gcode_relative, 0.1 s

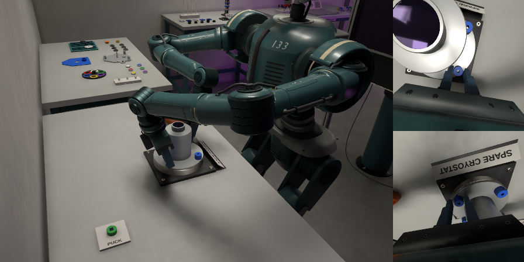R 345 -57 56, 29 0 -96, 0 100 0, 27. L 443 39 55, -29 1 -96, 1 100 0, 24. Base. Camera 676 739 593, -36 -78 -51, -91 40 2

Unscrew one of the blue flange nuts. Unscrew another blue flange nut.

T1 G91 G1 X-0.1 Y0.4 Z-0.8 A-0.3 B0.2 C5.2 S0.0
T2 G91 G1 X-0.1 Y0.4 Z0.0 A-0.3 B-0.3 C5.0 S0.3
